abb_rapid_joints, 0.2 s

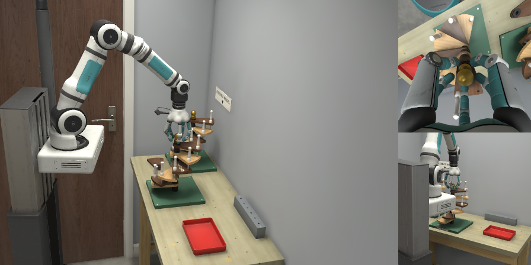R joints -27 20 110 0 50 2, 497 227 283, 0 0 -100, 90 43 0, 45, tips 0 -31 146, 29 -9 147, 18 25 147, -18 25 147, -29 -9 146. Torso joints 799. Base. Camera 409 -1472 1017, 10 92 -38, 99 -8 7
MoveAbsJ [-27.3,19.8,110.3,0.1,49.8,1.9], vmax, fine, tool0;
g_MoveTo 45.5;
Set_thumb [0.0,-31.0,146.3];
Set_index [28.9,-8.9,147.2];
Set_middle [17.6,24.9,146.5];
Set_ring [-18.3,24.8,146.7];
Set_little [-28.9,-9.1,146.3];
Set_torso [798.6];
Set_base [0.0,0.0,0.0];

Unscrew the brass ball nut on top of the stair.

MoveAbsJ [-27.4,19.9,110.2,0.1,49.9,28.6], vmax, fine, tool0;
g_MoveTo 46.0;
Set_thumb [0.0,-31.1,146.3];
Set_index [28.8,-8.9,147.2];
Set_middle [17.6,25.0,146.5];
Set_ring [-18.7,25.3,145.9];
Set_little [-28.7,-9.0,146.3];
Set_base [-0.1,-0.2,0.0];
